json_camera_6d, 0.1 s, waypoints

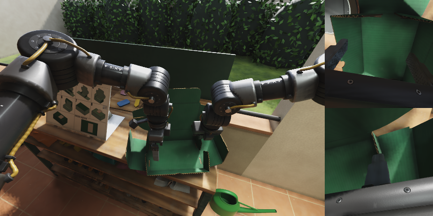R 175 131 647, -2 51 86, 100 -3 4, 0. L -16 150 572, 1 77 64, 12 -63 77, 110. Base. Head 3 39. Camera 1455, 0 -78 -63
{"right": {"position": [0.175, 0.131, 0.647], "rotation": [-0.046, -0.858, 0.512, 0.999, -0.031, 0.038], "gripper": 0.000}, "left": {"position": [-0.016, 0.150, 0.572], "rotation": [-0.993, -0.072, 0.096, 0.120, -0.631, 0.766], "gripper": 0.110}, "base": [0.000, 0.000, 0.000], "head": [0.050, 0.680]}

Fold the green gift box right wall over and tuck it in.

{"right": {"position": [0.176, 0.138, 0.650], "rotation": [-0.044, -0.853, 0.520, 0.999, -0.027, 0.040], "gripper": 0.000}, "left": {"position": [-0.063, 0.167, 0.555], "rotation": [-0.999, 0.030, -0.036, -0.047, -0.626, 0.778], "gripper": 0.110}, "base": [0.000, 0.000, 0.001], "head": [0.033, 0.680]}
